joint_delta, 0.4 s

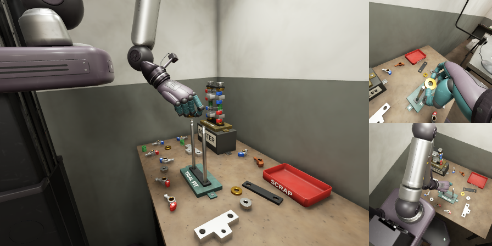R joints -9 52 3 143 43 -54 44, 366 -32 224, 32 13 -94, 42 -91 2, 17, tips 18 24 107, 18 67 108, 6 45 63, -10 43 56, -22 41 51. Torso joints 899. Base. Camera 165 -512 372, 33 89 -30, 93 -36 -6

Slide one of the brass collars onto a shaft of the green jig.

R503513500502492489512486t499501499i501494497m500500500r499500500l500500501
